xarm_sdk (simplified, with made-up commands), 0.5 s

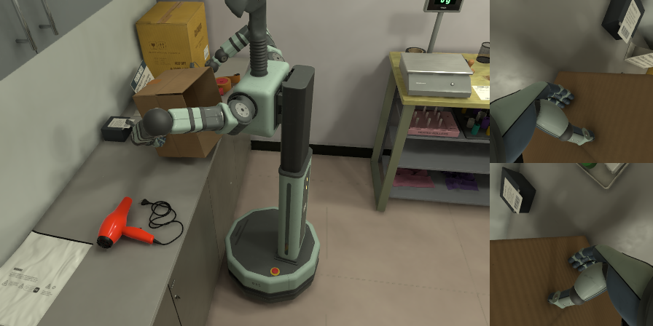R 460 -141 981, 2 100 0, 25 0 -97, 61, tips 13 0 104, 18 74 106, 3 74 105, -11 77 102. L 458 149 983, -1 -100 -2, -24 -2 97, 64, tips 12 0 104, 18 -76 105, 4 -76 105, -10 -77 102. Base. Camera -395 1234 1895, 30 -70 -64, -93 -36 -4
right.set_servo_cartesian([460.1, -141.0, 981.1, -90.0, -14.6, -1.0])
right.set_gripper_position(647)
right.move_thumb(13.2, 0.0, 104.0)
right.move_index(17.8, 74.3, 105.5)
right.move_middle(3.5, 73.6, 104.6)
right.move_ring(-10.6, 76.6, 102.3)
left.set_servo_cartesian([458.4, 148.7, 982.5, 91.4, -14.1, -0.8])
left.set_gripper_position(672)
left.move_thumb(12.2, 0.2, 104.3)
left.move_index(17.7, -76.3, 105.2)
left.move_middle(3.6, -75.8, 104.9)
left.move_ring(-10.2, -76.8, 101.9)
base.move(0.0, 0.0, 0.0)

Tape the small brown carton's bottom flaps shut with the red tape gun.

right.set_servo_cartesian([460.8, -131.7, 999.3, -90.7, -37.1, -0.6])
right.set_gripper_position(623)
right.move_thumb(12.7, 3.9, 105.3)
right.move_index(17.8, 76.2, 105.5)
right.move_middle(3.4, 75.2, 104.8)
right.move_ring(-10.5, 76.1, 102.3)
left.set_servo_cartesian([460.7, 139.8, 1004.1, 90.3, -36.8, -1.2])
left.set_gripper_position(513)
left.move_thumb(13.2, -2.9, 104.2)
left.move_index(17.8, -76.4, 105.2)
left.move_middle(3.9, -70.4, 106.2)
left.move_ring(-10.2, -76.3, 101.9)
